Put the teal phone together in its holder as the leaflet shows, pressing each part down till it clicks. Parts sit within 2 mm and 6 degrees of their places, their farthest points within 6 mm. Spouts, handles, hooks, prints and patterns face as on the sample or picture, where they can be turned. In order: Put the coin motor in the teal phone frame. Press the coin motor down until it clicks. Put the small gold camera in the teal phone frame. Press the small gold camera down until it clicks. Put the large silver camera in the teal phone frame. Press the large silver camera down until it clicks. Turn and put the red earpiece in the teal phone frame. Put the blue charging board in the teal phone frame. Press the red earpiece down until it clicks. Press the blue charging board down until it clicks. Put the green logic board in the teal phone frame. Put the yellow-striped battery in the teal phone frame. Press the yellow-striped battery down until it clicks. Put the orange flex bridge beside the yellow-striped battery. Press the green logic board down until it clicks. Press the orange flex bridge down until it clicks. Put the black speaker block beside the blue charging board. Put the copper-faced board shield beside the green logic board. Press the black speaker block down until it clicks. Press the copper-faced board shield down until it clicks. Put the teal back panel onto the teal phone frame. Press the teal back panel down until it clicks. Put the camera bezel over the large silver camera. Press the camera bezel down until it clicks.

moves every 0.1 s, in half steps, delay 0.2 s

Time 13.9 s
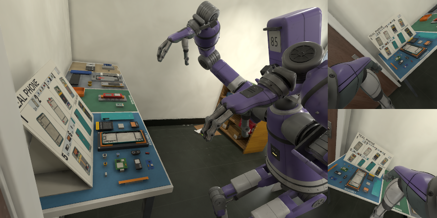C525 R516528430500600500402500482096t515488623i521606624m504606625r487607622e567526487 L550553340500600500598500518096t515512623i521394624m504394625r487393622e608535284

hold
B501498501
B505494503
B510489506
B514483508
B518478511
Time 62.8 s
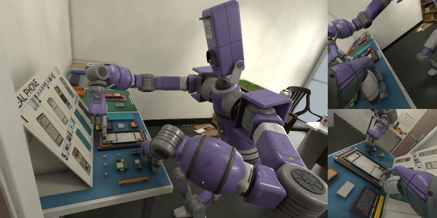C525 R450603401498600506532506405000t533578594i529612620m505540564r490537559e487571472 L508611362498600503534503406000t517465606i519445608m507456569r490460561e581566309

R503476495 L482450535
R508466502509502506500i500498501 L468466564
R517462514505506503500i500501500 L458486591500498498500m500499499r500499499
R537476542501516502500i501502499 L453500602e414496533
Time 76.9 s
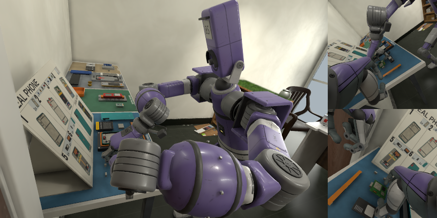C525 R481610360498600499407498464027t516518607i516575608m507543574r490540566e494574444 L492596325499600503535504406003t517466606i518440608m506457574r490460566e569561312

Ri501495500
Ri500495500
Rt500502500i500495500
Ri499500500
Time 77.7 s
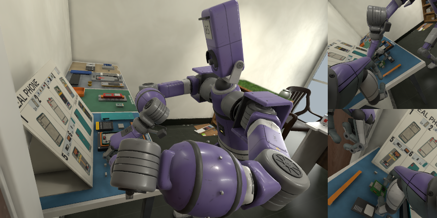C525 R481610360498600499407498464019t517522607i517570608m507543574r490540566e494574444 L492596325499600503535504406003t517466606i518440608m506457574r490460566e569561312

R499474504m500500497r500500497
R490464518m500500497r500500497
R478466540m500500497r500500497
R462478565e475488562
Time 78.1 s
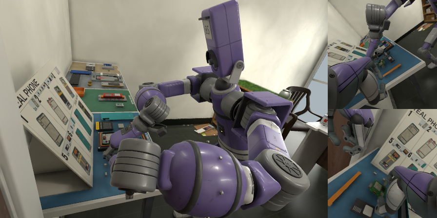C525 R481607360498600499407498464019t517522607i517569608m507544571r490540563e494573444 L492596325499600503535504406003t517466606i518440608m506457574r490460566e569561312

R454492582i501494498m500500497r500501498
R450500589
R452502589
R454504582502502500500m500501498r500501498
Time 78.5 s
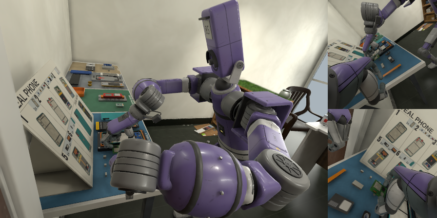C525 R474603372498600499407497464019t517523607i517569608m507544567r490540559e490571456 L492596325499600503535504406003t517466606i518440608m506457574r490460566e569561312

R461506569e494500568
R475508545
R486508525
R493506511
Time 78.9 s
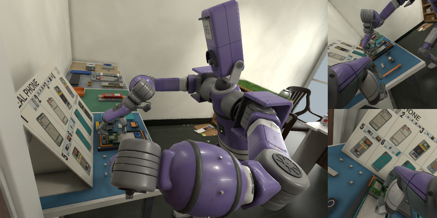C525 R465603389498600499406497465019t517523607i517569608m507544565r490542557e487572472 L492596325499600503535504406003t517466606i518440608m506457574r490460566e569561312

hold
hold
hold
R500504500502496500500 L490508516t500503500i500498499
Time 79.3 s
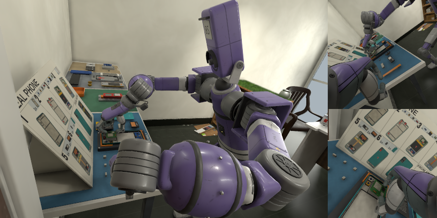C525 R463605392498600499406497465019t517523607i517569608m507545564r490542557e487573476 L492596325499600503535504406003t517466606i518440608m506457574r490460566e569561312

R499508498504492501500 L480518532
R496510499 L470530550i500498500
R498508500t499502499i501495498 L466534558e477510511
Rt500501500i501498500 L472528549
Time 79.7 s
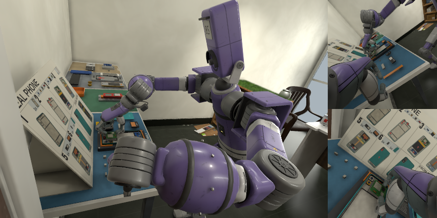C525 R463606392497600501408498462019t517523607i517569608m507545564r490542557e487573476 L490599329499600503535504406006t517468606i518438607m506456574r490460566e567562313

Rt500499500i500501500 L482516531
Rt500498500i500502500 L492508515
Rt500497500i499503500
Rt499497500i499503500
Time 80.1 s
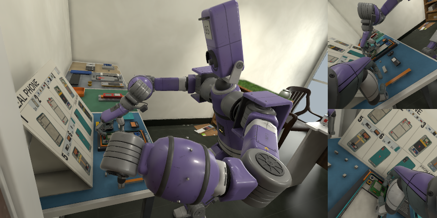C525 R463606392497600501408498462020t517522607i517570609m507545564r490542557e487573476 L485604338499600503535503406007t517469606i518437608m506456574r490460566e563563315

Rt499495500i499506499m500500502r500499502
Ri499506499m500499505r500499505
R500498500m500500506r500499505
R500482500i500505500m500500506r500499506
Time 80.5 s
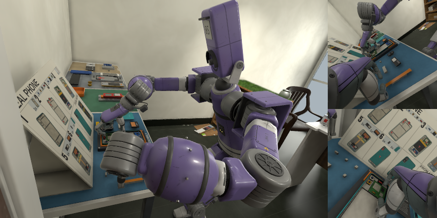C525 R463606392497600501408498462027t516517607i516574608m507545565r490541558e487573476 L485604338499600503535504406007t517469606i518437608m506456574r490460566e563564315

R498464500500498500500m500500505
R495462503500492500500i500502500r500500503
R492472508500484500500i500499500r500500502
R489484512500474500500
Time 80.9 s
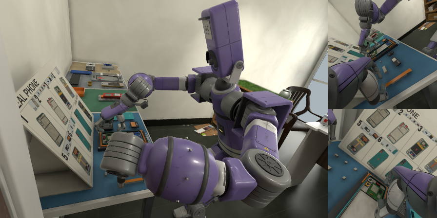C525 R462602392497600501408498461031t516516607i516579608m507544573r490540565e487572476 L485604338499600503535504406007t517469606i518437608m506456574r490460566e563564315

R489490512500466500500
R489496514500462500500m500500501
R487498513500460500500e502496533
R487500513500462498500e503496531
